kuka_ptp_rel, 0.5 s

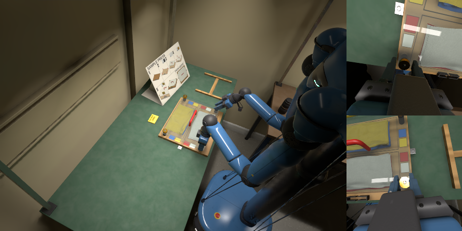R joints 22 -18 114 22 -67 -38, 436 -277 53, 58 13 -80, 22 -97 0, 27. L joints -26 -2 106 1 -105 34, 384 63 45, -2 0 -100, 13 -99 0, 43. Torso joints 747. Base. Camera 265 770 1069, 28 -59 -75, -85 -52 9

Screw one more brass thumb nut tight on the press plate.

R: GRIP(0.0)
L: PTP_REL {A1 0.02, A2 0.12, A3 -0.16, A4 -0.01, A5 0.00, A6 0.35}
L: GRIP(36.4)
